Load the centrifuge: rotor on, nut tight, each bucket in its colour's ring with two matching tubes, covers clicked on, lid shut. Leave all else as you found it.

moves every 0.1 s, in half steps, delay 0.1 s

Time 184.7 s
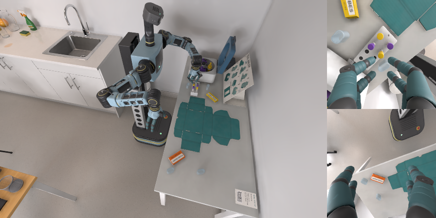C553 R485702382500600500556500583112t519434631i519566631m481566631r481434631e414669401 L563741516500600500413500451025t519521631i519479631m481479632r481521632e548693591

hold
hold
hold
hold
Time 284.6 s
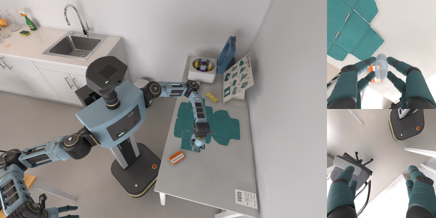C553 R385702255500600500589500545112t519434631i519566631m481566631r481434631e332669306 L551736357500600499547500412019t519518630i519482631m481481631r481518631e541683432

L602446575502492499500
L599448574502492499500
L596450573
L583456565499494498500
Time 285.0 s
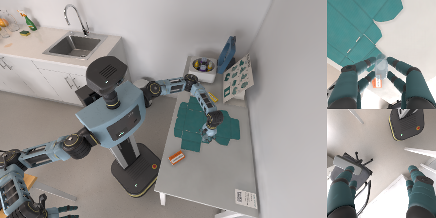C553 R385702255500600500589500545112t519434631i519566631m481566631r481434631e332669306 L568727369499600500550500414019t519518630i519482631m481481631r481518631e540676440

L566464552499494498500
L544476536
L523486519
hold
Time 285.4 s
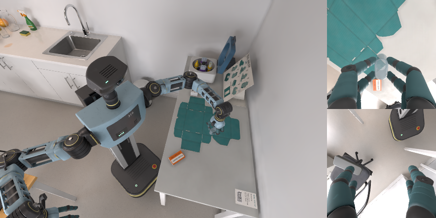C553 R385702255500600500589500545112t519434631i519566631m481566631r481434631e332669306 L579722378500600500553500415019t519518630i519482631m481481631r481518631e539673442

hold
hold
hold
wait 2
B500505505
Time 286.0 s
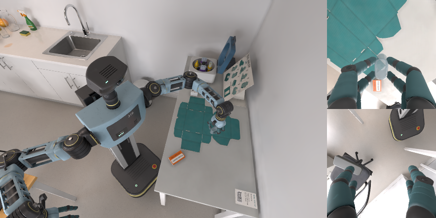C553 R385702255500600500589500545112t519434631i519566631m481566631r481434631e332669306 L579721378500600500553500415019t519518630i519482631m481481631r481518631e539673442

B501512513
B502522522
B502530531
B501539539
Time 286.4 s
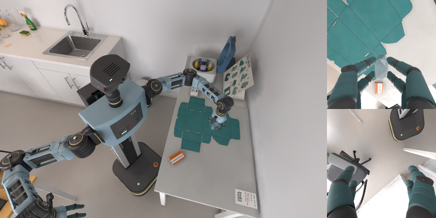C553 R395703257500600500587500549112t519434631i519566631m481566631r481434631e338669306 L583721389500600500557500418019t519518630i519482631m481481631r481518631e540673450

B501546547
B502552553
B502556559
B501561563
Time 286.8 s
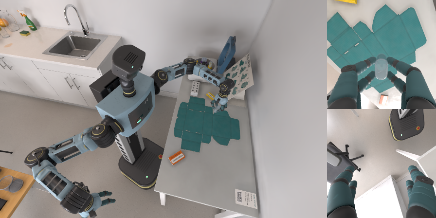C553 R428702270500600500579500562112t519434631i519566631m481566631r481434631e362669309 L595721428500600500568500427019t519518630i519482631m481481631r481518631e542673479

B501564567
B501566569
B501567570
B501567569
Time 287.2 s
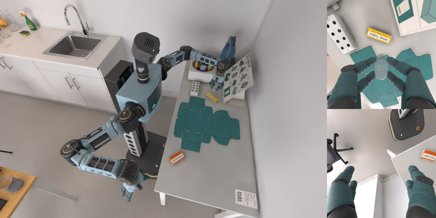C553 R469702293500600500565500576112t519434631i519566631m481566631r481434631e396669318 L600721482500600500582500442019t519518630i519482631m481481631r481518631e538673520

B501565567
Lt499488496i501522490m501523490r501478490 B501562563
B502557559
B502552554
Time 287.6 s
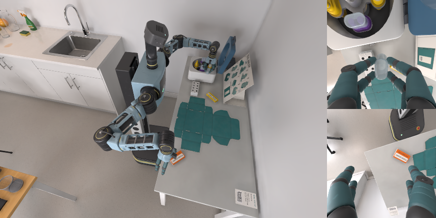C553 R503702325500600500548500588112t519434631i519566631m481566631r481434631e427669334 L595721535500600500592500460019t519518630i519482631m481481631r481518631e526673561

B501546548
B501539540
B502530532
B502522523
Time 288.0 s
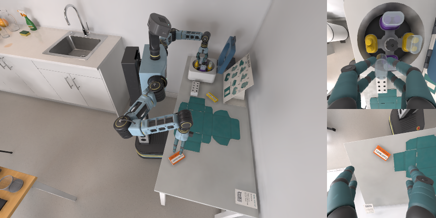C553 R523702350500600500536500593112t519434631i519566631m481566631r481434631e448669349 L585721571500600500596500473020t518518630i519482631m481481631r481518631e512673589

B501514514
hold
hold
hold
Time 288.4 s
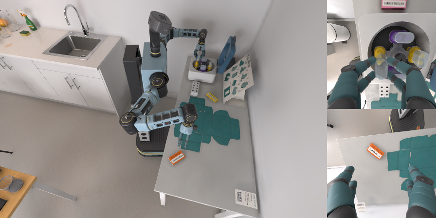C553 R528702356500600500533500595112t519434631i519566631m481566631r481434631e454669355 L581721579500600500597500476020t518518630i519482631m481481631r481518631e507673597

hold
hold
hold
hold
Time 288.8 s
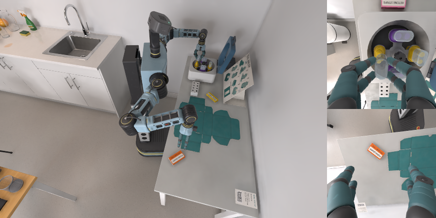C553 R528702355500600500533500595112t519434631i519566631m481566631r481434631e454669355 L581721579500600500597500476020t518518630i519482631m481481631r481518631e507673597

hold
L496500499
L492512501500498500500
L486524503501496502500
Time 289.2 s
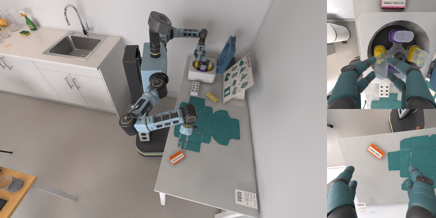C553 R528702355500600500533500595112t519434631i519566631m481566631r481434631e454669355 L581721579500600500597500476020t518518630i519482631m481481631r481518631e507673597

L486532503
L490532501
L494530502
L496528501
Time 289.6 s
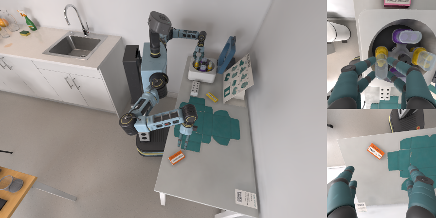C553 R528702356500600500533500595112t519434631i519566631m481566631r481434631e454669355 L580726579499600500597501478020t518518630i519482631m481481631r481518631e506673597

L498528501
L498528501
L497528499
L497526499
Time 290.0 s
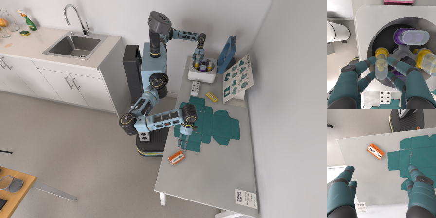C553 R528702356500600500533500595112t519434631i519566631m481566631r481434631e454669355 L580731579499600500597501478020t518518630i519482631m481481631r481518631e506674597

hold
L498508501
hold
hold
